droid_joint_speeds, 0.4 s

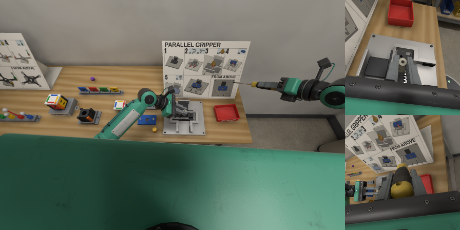R joints 89 93 -106 128 85 -25 -147, 494 -349 240, 60 51 -62, 17 -84 -52, 33. L joints 13 20 -37 111 62 -67 134, 447 -37 74, 4 -82 -58, -100 -5 0, 15. Torso joints 707. Base. Head 4 63. Camera 116 2 677, 45 3 -89, 6 -100 0

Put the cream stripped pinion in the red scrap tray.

[0.00, 0.00, 0.00, 0.00, 0.01, 0.00, -0.01, 1.00, 0.16, -0.26, -0.13, -0.07, -0.21, -0.07, 0.21, 1.00, 0.000, 0.000, 0.000, 0.000, 0.00, 0.00]
